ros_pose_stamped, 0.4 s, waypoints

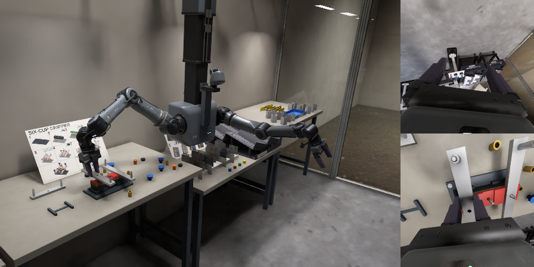R 86 -776 955, -1 16 -99, -12 98 16, 30. L 807 307 978, 43 37 -83, -9 93 36, 94. Base. Camera 1464 -1425 1658, -67 68 -31, 70 71 5
right_pose: {position: {x: 0.0857, y: -0.7757, z: 0.9554}, orientation: {x: -0.061, y: 0.995, z: 0.078, w: 0.002}}
right_gripper: {position: 0.0296}
left_pose: {position: {x: 0.8073, y: 0.3074, z: 0.9781}, orientation: {x: -0.001, y: 0.956, z: 0.191, w: 0.225}}
left_gripper: {position: 0.0940}
base: {forward: 0.0000, left: 0.0000, turn_left: 0.000}

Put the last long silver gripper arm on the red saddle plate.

right_pose: {position: {x: 0.0860, y: -0.7764, z: 0.9476}, orientation: {x: -0.061, y: 0.995, z: 0.078, w: 0.003}}
right_gripper: {position: 0.0001}
left_pose: {position: {x: 0.8070, y: 0.3074, z: 0.9779}, orientation: {x: -0.001, y: 0.956, z: 0.191, w: 0.225}}
base: {forward: 0.0000, left: -0.0001, turn_left: 0.000}
